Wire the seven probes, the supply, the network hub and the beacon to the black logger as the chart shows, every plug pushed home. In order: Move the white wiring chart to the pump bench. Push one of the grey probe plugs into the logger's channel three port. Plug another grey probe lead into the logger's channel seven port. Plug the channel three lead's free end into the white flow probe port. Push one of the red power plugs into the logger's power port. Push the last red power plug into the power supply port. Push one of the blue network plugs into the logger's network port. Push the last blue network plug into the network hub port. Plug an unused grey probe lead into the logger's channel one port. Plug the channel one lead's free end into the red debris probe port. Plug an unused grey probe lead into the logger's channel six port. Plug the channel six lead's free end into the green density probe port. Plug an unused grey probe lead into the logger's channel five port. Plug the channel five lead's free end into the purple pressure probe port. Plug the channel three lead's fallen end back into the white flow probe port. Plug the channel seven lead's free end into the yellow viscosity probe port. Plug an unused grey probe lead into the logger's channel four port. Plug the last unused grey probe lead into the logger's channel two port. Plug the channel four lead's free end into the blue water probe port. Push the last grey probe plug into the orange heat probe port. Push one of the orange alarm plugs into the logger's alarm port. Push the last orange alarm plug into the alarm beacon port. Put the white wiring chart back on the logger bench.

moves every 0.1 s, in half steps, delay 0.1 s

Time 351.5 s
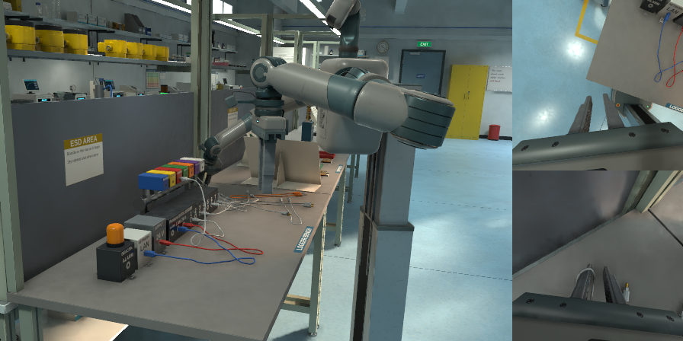C511 R435642808475588540585500553027e522534788 L506565509500600500478500598027e578516468

hold
R502496499
hold
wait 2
R503500497490500494500
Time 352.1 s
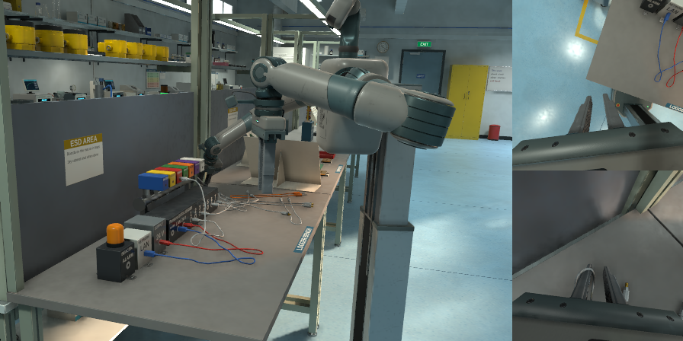C511 R435642808475588540585500553027e522534788 L506565509500600500478500598027e578516468

R505500495482500488500
R508500492469500479500e476492490
R509498489460500474500e466496482
R509496487455500473500
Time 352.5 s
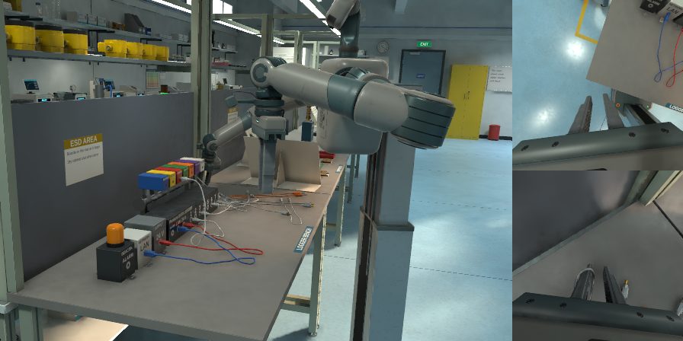C511 R436642807483594528585499553027e521533787 L506565509500600500478500598027e578516468

R510492485458500476500
R511482480471500483500
R512470482483500490500
R514460482
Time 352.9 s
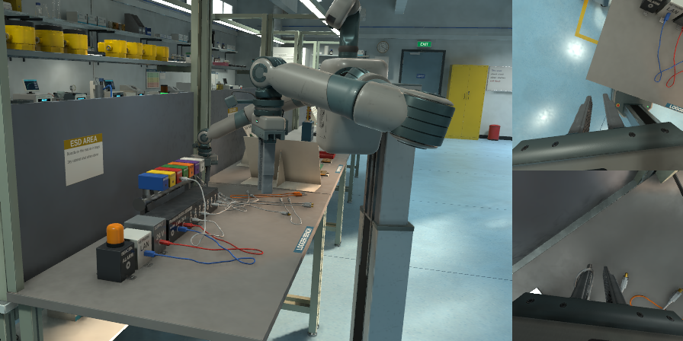C511 R438640804496600506585500553027e515534784 L506565509500600500478500598027e578516468

R516454483
R516452481
R516452483
R516454483501500502500
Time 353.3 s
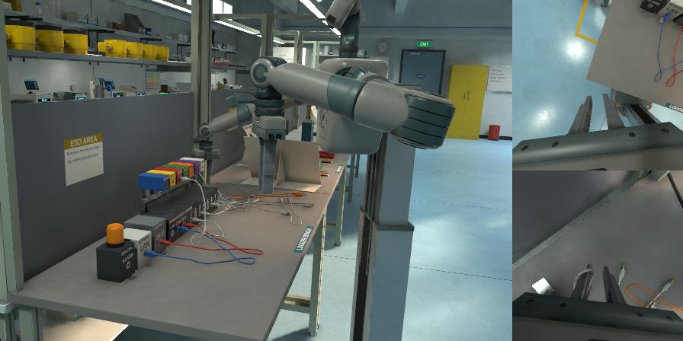C511 R440633801497600505585500553027e518530787 L506565509500600500478500598027e578516468

R519456485502500501500
R525454485507500504500
R529454484510500508500
R532458487513500509500
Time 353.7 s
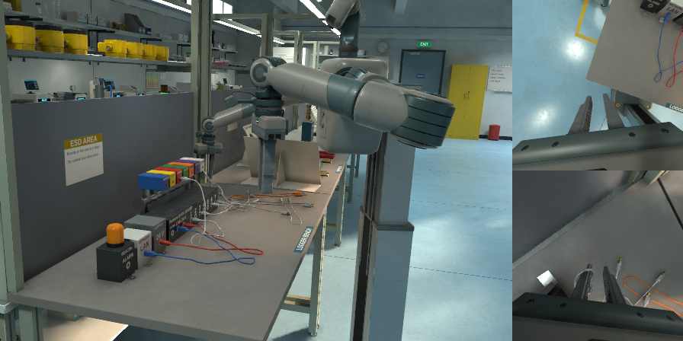C511 R444625799495600508585500553027e524525791 L506565509500600500478500598027e578516468

R528464490512500507500
R519476493507500504500
R507488496503500503500
R502496499
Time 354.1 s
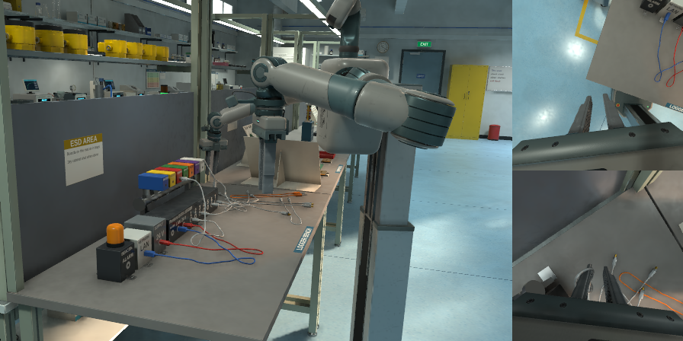C511 R448619797491599514585500553027e532521795 L506565509500600500478500598027e578516468

hold
hold
hold
hold
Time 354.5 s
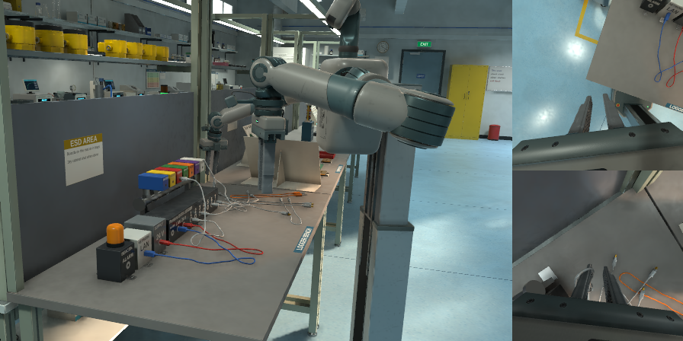C511 R448619797490598514584500553027e533520795 L506565509500600500478500598027e578516468

hold
hold
hold
R503500495493506496500
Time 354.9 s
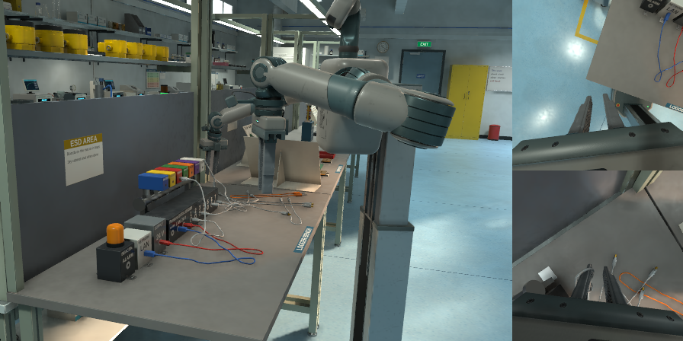C511 R448619797490599514584500553027e533520795 L506565509500600500478500598027e578516468

R504502491485510490500
R503502487475518486500
R502502485469522484500e460506484
R502502483464524483500
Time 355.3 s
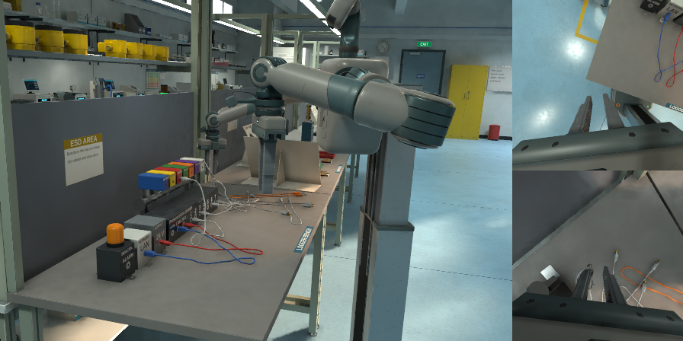C511 R448620795497600504588500547027e530521794 L506565509500600500478500598027e578516468

R501502481462524483500
R501502479463524485500
R501502479463526487500
R499500480461526488500
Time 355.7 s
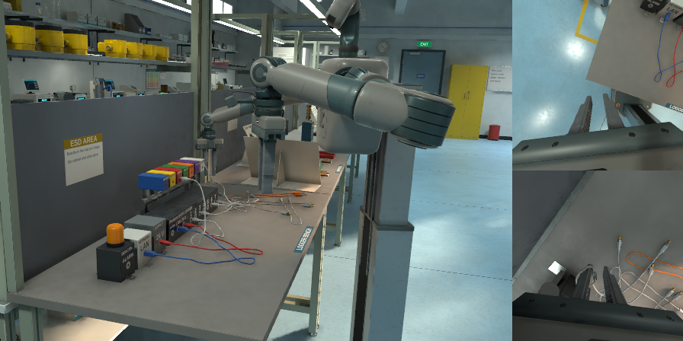C511 R448620792506598481594500533027e523524790 L506565509500600500478500598027e578516468

R499500480460526490500
R499500480461524492500
R497498480461524494500
R496498485467520494500
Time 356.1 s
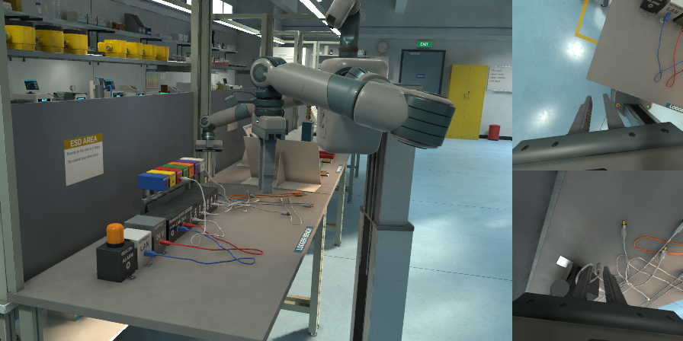C511 R447621789507590456599500517027e516530786 L506565509500600500478500598027e578516468

R499498488474516497500
R500498492485510498500
R503498495
hold
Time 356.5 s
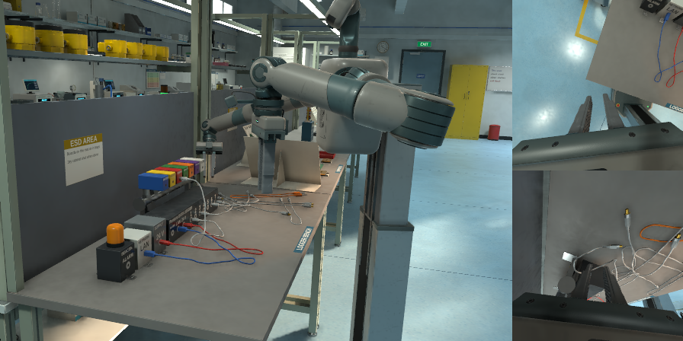C511 R446621787504582443600500508027e510536780 L506565509500600500478500598027e578516468

hold
hold
hold
hold
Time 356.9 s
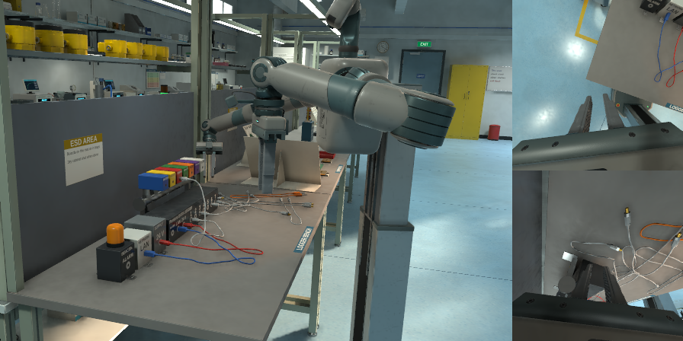C511 R446621787504582443600500508027e509536780 L506565509500600500478500598027e578516468

hold
R507500504511496501500
R513502511523494502500
R522504519536490505500
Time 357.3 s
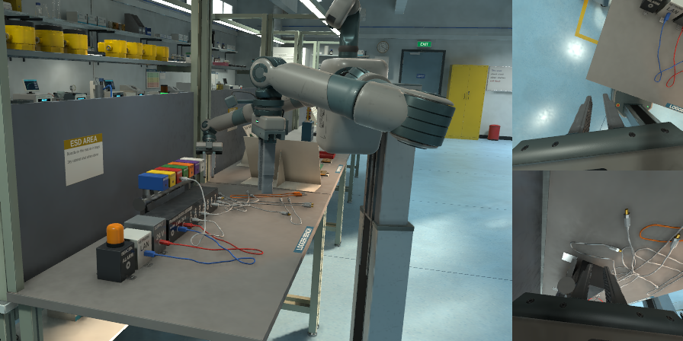C511 R447621787505584446600500509027e510536781 L506565509500600500478500598027e578516468

R527504524545488506500
R529504529554484508500
R530504533561482510500
R530504535566480515500
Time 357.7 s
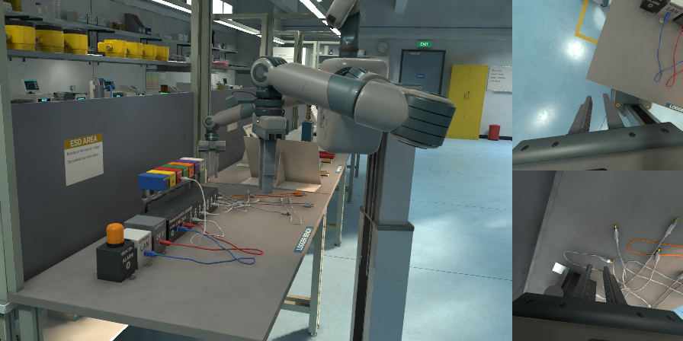C511 R451622792505596473599499517027e523527790 L506565509500600500478500598027e578516468

R533502537569478518500
R533498539572478520500
R531496539572478522500
R526496536569480525500
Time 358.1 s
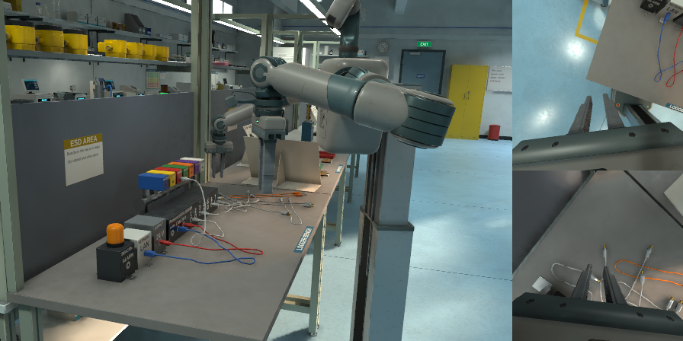C511 R457623799496598517596499530027e535521796 L506565509500600500478500598027e578516468

R523500533563480524500e522498506
R517506524549484522500
R510520514531490514500
R504524507515496508500
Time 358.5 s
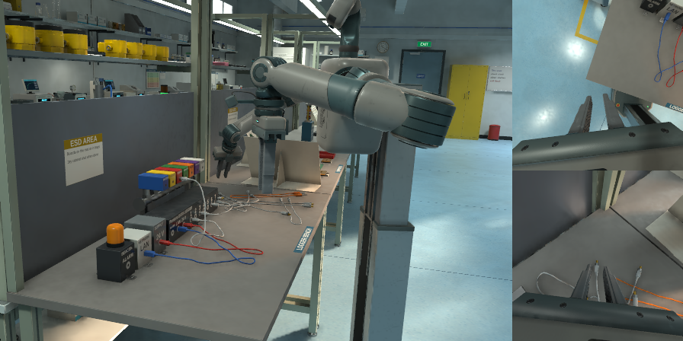C511 R461624804479585549592500540027e541520798 L506565509500600500478500598027e578516468

R503518503505498503500
hold
hold
hold
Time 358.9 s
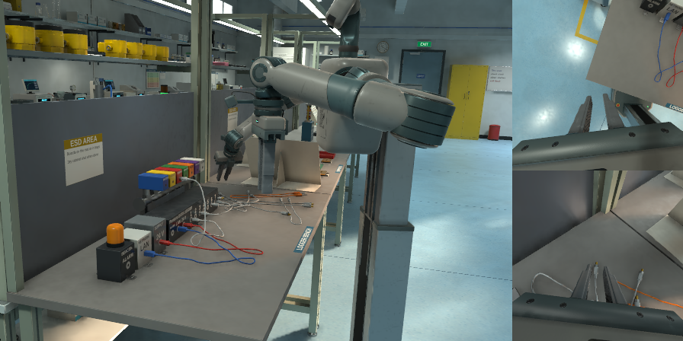C511 R461627805476582552591500541027e540522797 L506565509500600500478500598027e578516468

R499516504500498500500
R496534509500496500500
R492558517500494500500
R491570521500494500500
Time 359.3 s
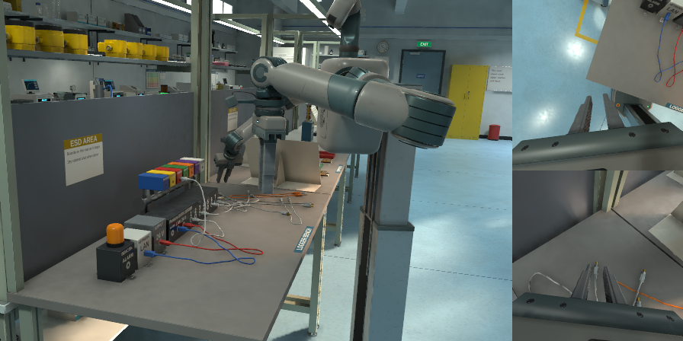C511 R461631806476582552590500543027e539523797 L506565509500600500478500598027e578516468

R494568516
R496556509500496500500
R499544502
R501534502
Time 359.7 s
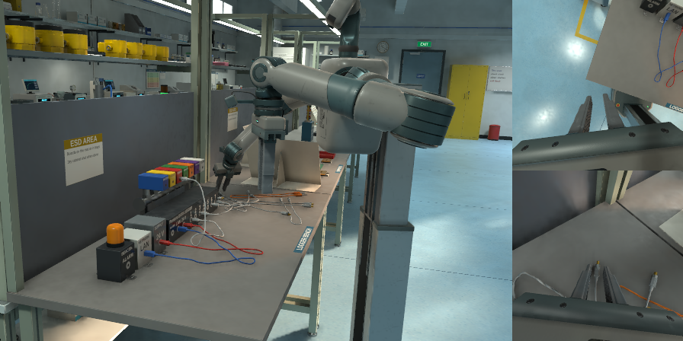C511 R459643809475582551589500545027e535529794 L506565509500600500478500598027e578516468

R502522499
hold
hold
hold
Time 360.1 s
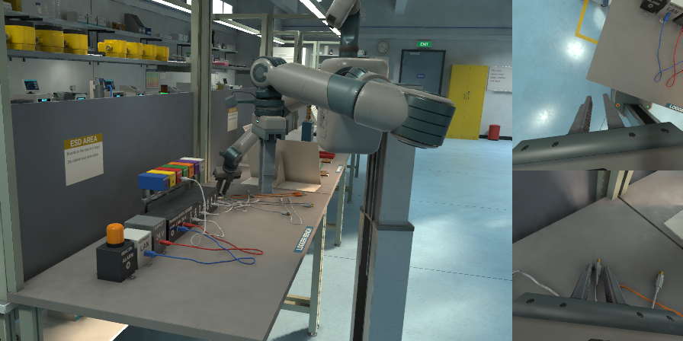C511 R459647809474582551589500546027e533531793 L506565509500600500478500598027e578516468

R502498499501500502473
hold
hold
hold
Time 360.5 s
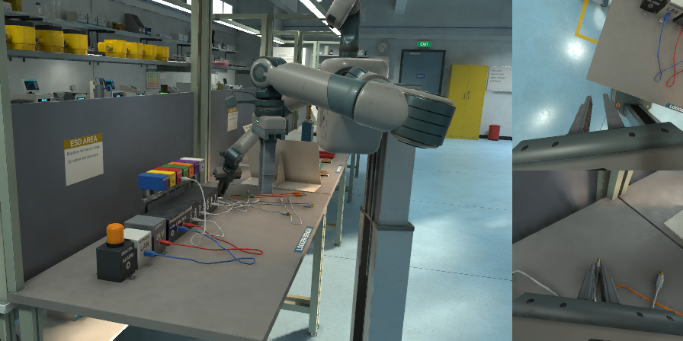C511 R459647809474582551589500546013e534531793 L506565509500600500478500598027e578516468

R503488497
R505472495
R506448492
R509426487
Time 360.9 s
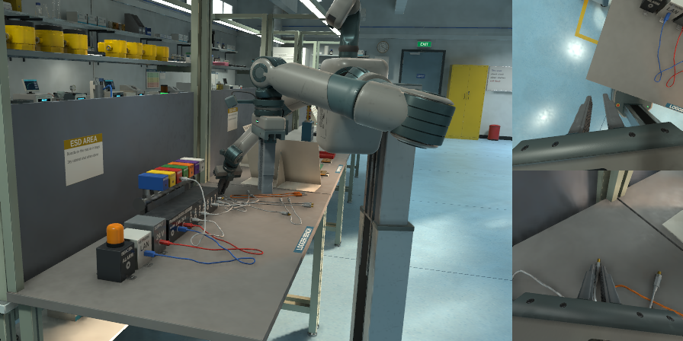C511 R459644808474582551589500546013e534530794 L506565509500600500478500598027e578516468

R508420485
R508428485
R506452490
R503476495
